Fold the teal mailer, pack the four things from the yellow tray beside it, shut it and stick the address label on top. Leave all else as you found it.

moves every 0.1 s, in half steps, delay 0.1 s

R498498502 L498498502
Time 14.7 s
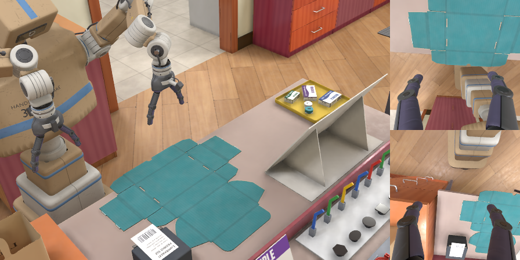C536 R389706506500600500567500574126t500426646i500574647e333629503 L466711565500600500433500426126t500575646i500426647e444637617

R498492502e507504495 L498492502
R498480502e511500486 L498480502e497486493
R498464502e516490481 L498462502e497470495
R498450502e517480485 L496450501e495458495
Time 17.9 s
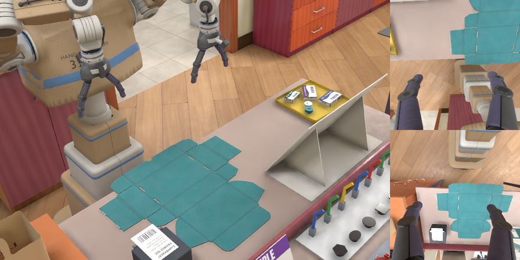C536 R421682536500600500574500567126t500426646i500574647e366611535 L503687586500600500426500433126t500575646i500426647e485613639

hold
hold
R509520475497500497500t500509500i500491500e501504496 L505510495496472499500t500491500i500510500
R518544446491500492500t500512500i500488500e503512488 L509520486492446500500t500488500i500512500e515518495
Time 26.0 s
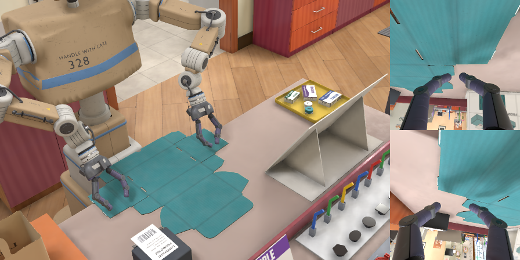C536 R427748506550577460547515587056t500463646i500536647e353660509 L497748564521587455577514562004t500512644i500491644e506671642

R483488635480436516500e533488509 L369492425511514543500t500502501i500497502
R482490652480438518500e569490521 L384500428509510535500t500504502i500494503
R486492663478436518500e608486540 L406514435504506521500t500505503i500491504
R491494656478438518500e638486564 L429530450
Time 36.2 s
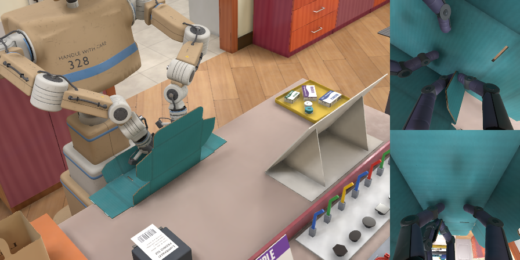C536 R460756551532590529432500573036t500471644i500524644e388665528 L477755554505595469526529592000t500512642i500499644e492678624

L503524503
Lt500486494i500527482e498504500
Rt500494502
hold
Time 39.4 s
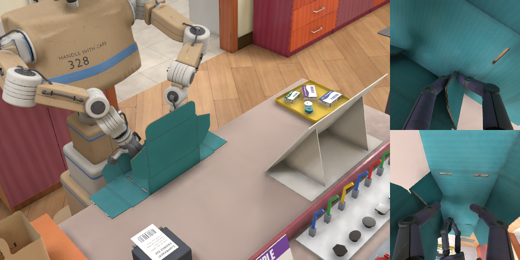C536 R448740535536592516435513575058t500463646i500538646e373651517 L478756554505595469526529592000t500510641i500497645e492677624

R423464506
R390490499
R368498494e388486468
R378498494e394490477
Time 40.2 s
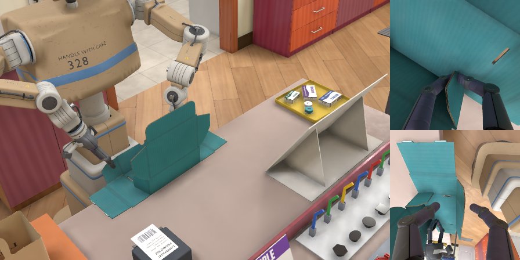C536 R415740534536592516435513575059t500462646i500538646e344649508 L478756554506595469526529592000t500510641i500497645e492677624

R513558488
R525528479
R538496467
R552476460
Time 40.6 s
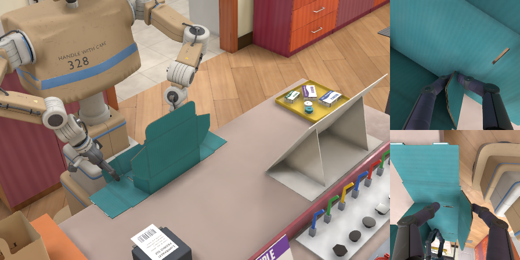C536 R420747529536592516435512575060t500462646i500539646e348654508 L478756554506595469526529592000t500510641i500497645e492677624

R557476461
R568482478
R572488499i500497500e566496518
R567492521e563496520
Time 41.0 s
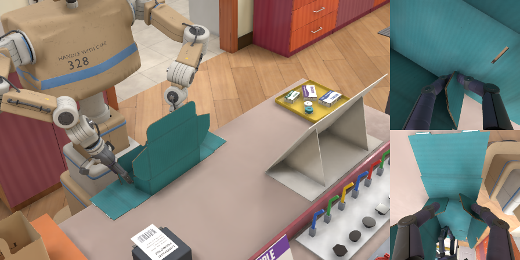C536 R433744524536592516435512575062t500462646i500540647e359653511 L478756554506595469525529592000t500510641i500497645e492677624

R553496538i500496500
R540500552
R524496552498502498500
R492464519495504493500
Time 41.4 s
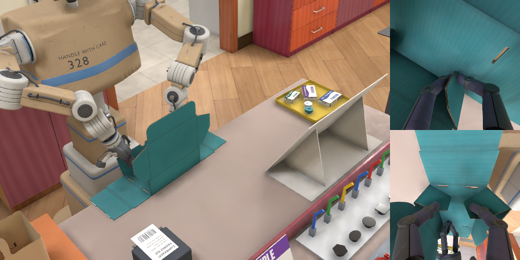C536 R441744531536592516435512575058t500461646i500537647e367653514 L478756554506595469525529592000t500510641i500497645e492677624

R458434477492504488500
R414446451498496479500
R384480451505486475500i500501500e326512465
R370510456508484471500i500502500e317536483
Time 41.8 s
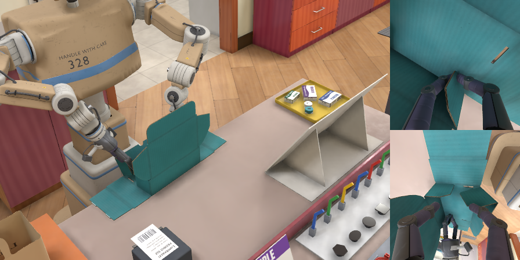C536 R427735526547587515436522573058t500461646i500536647e344650508 L478756554505595469525529592000t500510641i500497645e492677624

R376522459508486471500 L499516506502500500500
R385542465506488473500
R389562466504490472500e372566536
R393584467502490472500e402566538
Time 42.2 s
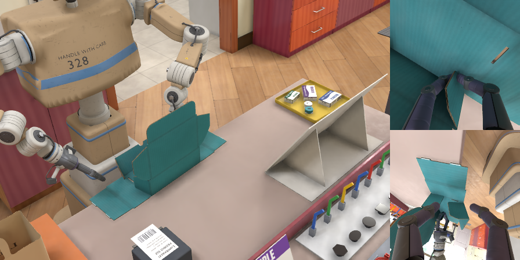C536 R403743518562575524435532569060t500461646i500538647e312661512 L478756554506595469525529592000t500510641i500497645e492677624

R400590468502490472500e436558531
R436560482500494482500
R473524494 L501518506
hold
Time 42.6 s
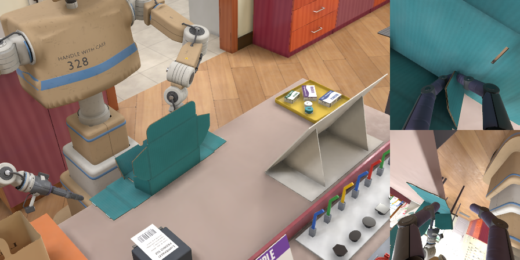C536 R389755514571565527437541566060t500461646i500538647e304669516 L478756554506595469525529592000t500510641i500497645e492678624

hold
R502498502
hold
R503498503
R505498503
hold
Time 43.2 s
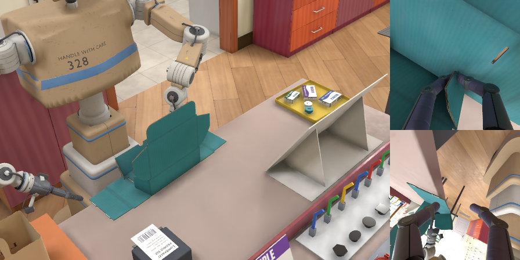C536 R389755514570566527437541566060t500461646i500538647e304669516 L478756554506595469525529592000t500510641i500497645e492678624

hold
hold
L493516513
L488516520
L486516519
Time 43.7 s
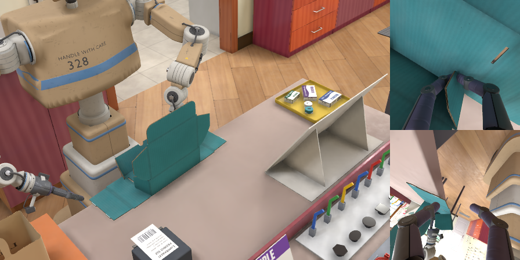C536 R390755514570566527437541566060t500461646i500538647e304669516 L477756554506595469525529592000t500509641i500497645e492678625

L490516516
hold
hold
R501528504500498500500t500494500i500506500 L496520511
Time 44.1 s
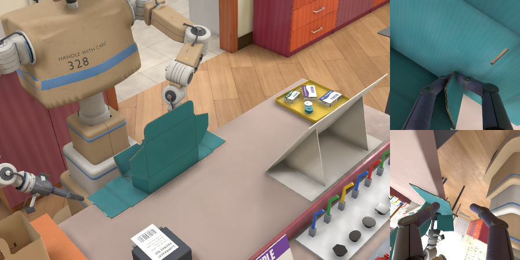C536 R390755514570566527437541566060t500461646i500538647e304669516 L476756555506595468525529592000t500509641i500496645e493678625

R502558509t500489500i500511500 L496522511
R510566519
R523552527
R531526535
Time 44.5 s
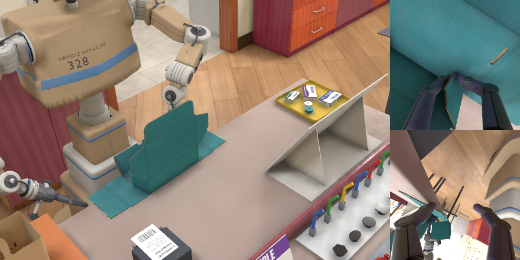C536 R391766516570566528436540565079t500451646i500547647e311676514 L476756555506595468525530592000t500509641i500496645e493678625

R532498540498500502500
R527460536495502505500
R523430527490506510500
R530412523484510517500
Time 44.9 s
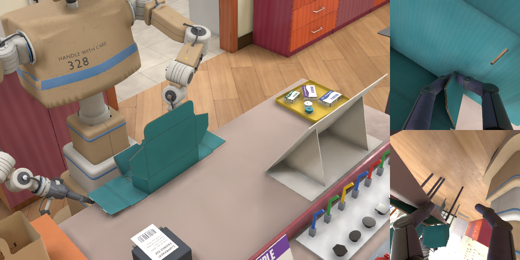C536 R397764523569568526436540565081t500451646i500549647e310673514 L476756555506595468525529592000t500509641i500496645e493678625

R542412523479512522500
R553416530474516527500e561450474
R558428537469518530500
R559444541466520527500
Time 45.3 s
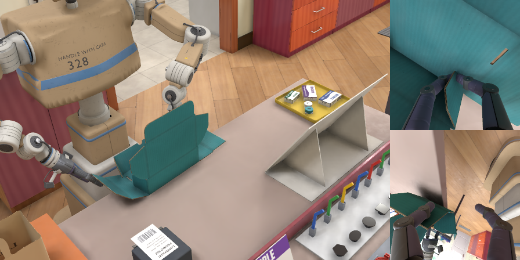C536 R406748527559580508436540566081t500451646i500549647e320663509 L476756555506595468525530592000t500509641i500496645e493678625

R560456546464520525500
R559468547462520523500
R559480549461518518500t500499500
R560488554461518512500
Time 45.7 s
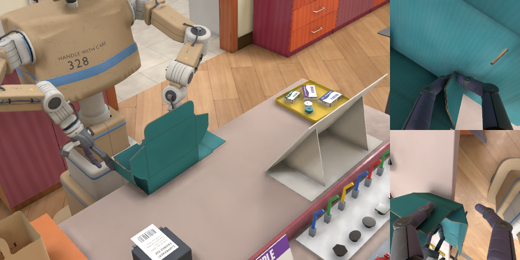C536 R417740535544587480438546564081t500451646i500549647e365650513 L476756555506595468525529592000t500509640i500496645e493678625

R558502553467514503500e698472645
R553512550474510497500e644488639
R532510531484504497500e577500588
R515504517e530502539
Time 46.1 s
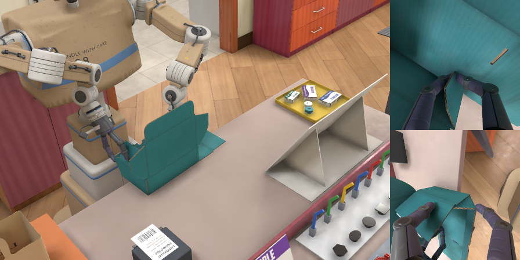C536 R428741544541582459443558559083t500449646i500549647e395646538 L476756555506595468525530592000t500509640i500496645e493678625

L494522509
R502500502500500500500
Rt500502501
hold
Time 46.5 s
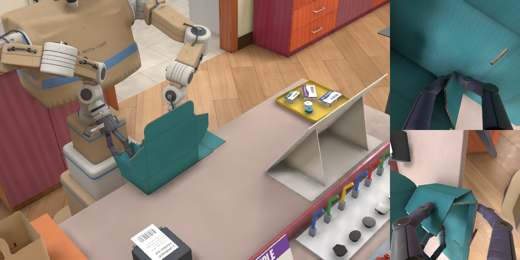C536 R428741545541581458444559558083t500449646i500549647e396646539 L476756555506595468525530592000t500509640i500496645e493678625

Ri500491500
Ri500472500
Ri500466499
Ri500466496
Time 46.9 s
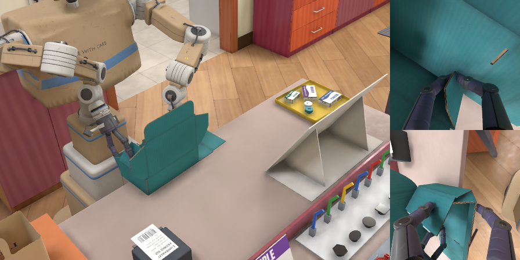C536 R428741545541581457444559558076t500449647i500542647e396646540 L476756555506595468525530592000t500509640i500496645e493678625

Ri500466491
Ri500468488
Ri500478491
Ri500492496
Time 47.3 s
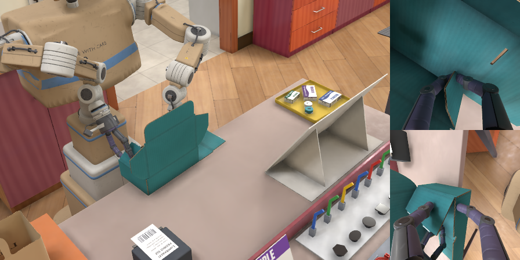C536 R428741545541581458444559558044t500448647i500509644e396646540 L476756555506595468525530592000t500509640i500496645e493678625

hold
hold
hold
R505504505503480513500 L496524511
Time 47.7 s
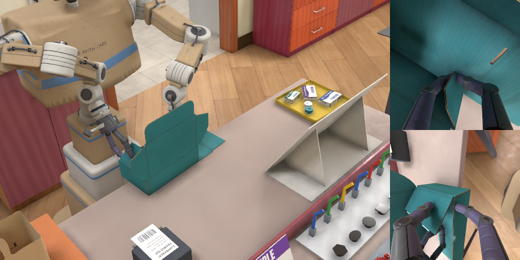C536 R428741545541581458443559558043t500448647i500508643e396646539 L477756555506595468525530592000t500509640i500496645e493678625

R510508508509462524500 L496526511
R511508504520460533500
R510508500528466539500
R511510496534474540500i500532508
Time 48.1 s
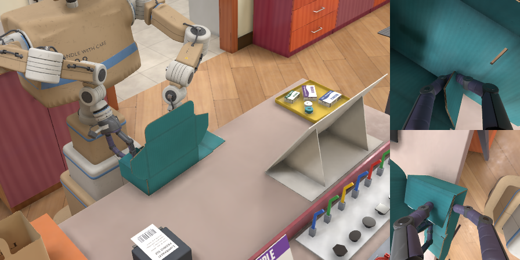C536 R429743546530592476420538547038t500449646i500503640e386645527 L477756555506594468525530592000t500508640i500496645e493678625

R511514494538482541500i500542509
R504520493536484542500i500542507
R490516492532480540500i500507501
R473512490519468527500i500487498e507502506
